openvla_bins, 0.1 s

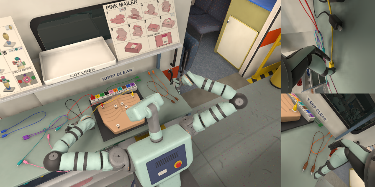R 240 -37 1277, 2 65 76, -44 -68 58, 81, tips 13 -10 103, 18 89 104, 3 90 105. L -470 274 1199, -49 85 20, 72 52 -46, 16, tips 12 -19 104, 13 -60 105, 6 -36 62. Base. Camera 1096, -2 -65 -76

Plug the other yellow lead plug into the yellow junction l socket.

128 128 128 128 128 128 255 128 128 128 128 128 128 128 128 128 128 128 128 128 128 128 39 128 126 128 128 130 128 128 128 128 128 128 128
